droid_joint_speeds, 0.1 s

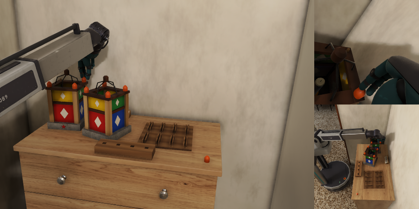R joints 26 104 262 32 -85 -60, 776 -243 1173, 1 -1 -100, 81 59 0, 23, tips 15 28 122, 24 66 123, 6 66 123, -8 31 78, -18 32 70. Torso joints 694. Base. Camera -540 -489 1492, 94 -6 -33, -5 -100 3

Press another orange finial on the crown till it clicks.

[0.02, -0.01, 0.004, 0.05, -0.02, 0.00, 0.75, 0.000, 0.000, 0.000, 0.000, 0.000, 0.000, 0.000, 0.000, 0.000, 0.000, 0.000, 0.000, 0.000, 0.000, 0.000, -0.001, 0.000, 0.000, 0.00]
